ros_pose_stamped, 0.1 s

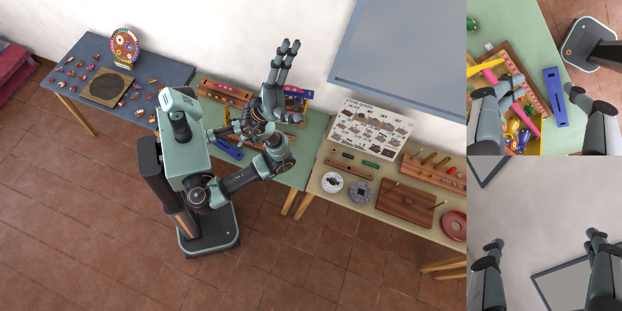R 322 -256 2087, 22 -31 93, 15 95 28, 126, tips 0 -75 146, 12 74 147, -12 74 147. L 362 219 941, 0 -1 -100, -92 -39 0, 61, tips 0 40 145, 12 -38 147, -12 -38 146. Base. Camera 134 -609 2553, 8 43 -90, 97 -22 -3
right_pose: {position: {x: 0.3219, y: -0.2560, z: 2.0871}, orientation: {x: 0.148, y: 0.123, z: -0.058, w: 0.980}}
right_gripper: {position: 0.1261}
right_thumb: {thumb_x: 0.0000, thumb_y: -0.0749, thumb_z: 0.1456}
right_index: {index_x: 0.0115, index_y: 0.0737, index_z: 0.1467}
right_middle: {middle_x: -0.0115, middle_y: 0.0737, middle_z: 0.1467}
left_pose: {position: {x: 0.3615, y: 0.2195, z: 0.9410}, orientation: {x: 0.833, y: -0.553, z: 0.003, w: 0.002}}
left_gripper: {position: 0.0608}
left_thumb: {thumb_x: 0.0000, thumb_y: 0.0397, thumb_z: 0.1455}
left_index: {index_x: 0.0115, index_y: -0.0383, index_z: 0.1467}
left_middle: {middle_x: -0.0115, middle_y: -0.0380, middle_z: 0.1463}
base: {forward: 0.0000, left: 0.0000, turn_left: 0.000}

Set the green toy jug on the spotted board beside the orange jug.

right_pose: {position: {x: 0.3226, y: -0.2591, z: 2.0866}, orientation: {x: 0.149, y: 0.122, z: -0.058, w: 0.980}}
right_index: {index_x: 0.0115, index_y: 0.0736, index_z: 0.1468}
right_middle: {middle_x: -0.0115, middle_y: 0.0736, middle_z: 0.1468}
left_pose: {position: {x: 0.3618, y: 0.2180, z: 0.9411}, orientation: {x: 0.834, y: -0.552, z: 0.003, w: 0.001}}
left_gripper: {position: 0.0614}
left_thumb: {thumb_x: 0.0000, thumb_y: 0.0401, thumb_z: 0.1454}
left_index: {index_x: 0.0115, index_y: -0.0387, index_z: 0.1462}
left_middle: {middle_x: -0.0115, middle_y: -0.0384, middle_z: 0.1463}
base: {forward: 0.0218, left: -0.0056, turn_left: -0.107}
